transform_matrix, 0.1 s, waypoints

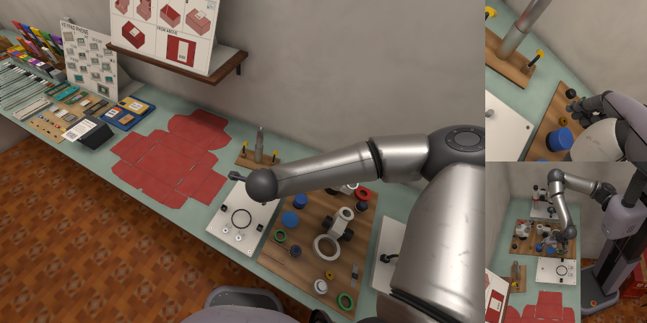R 416 -65 144, 0 0 -100, 81 -59 0, 81, tips 13 -10 103, 18 89 104, 3 90 105, -11 90 102. Base. Camera 124 4 684, 59 5 -81, 8 -100 0
matrix: 0.589 0.808 -0.002 0.416 0.808 -0.589 0.002 -0.065 0.001 -0.003 -1.000 0.144; gripper: 0.081; thumb: 0.013 -0.010 0.103; index: 0.018 0.089 0.104; middle: 0.003 0.090 0.105; ring: -0.011 0.090 0.102
base: 0.000 0.000 0.000

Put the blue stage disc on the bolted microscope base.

matrix: 0.590 0.807 -0.005 0.416 0.807 -0.590 0.000 -0.064 -0.003 -0.004 -1.000 0.144
base: -0.029 -0.069 0.000
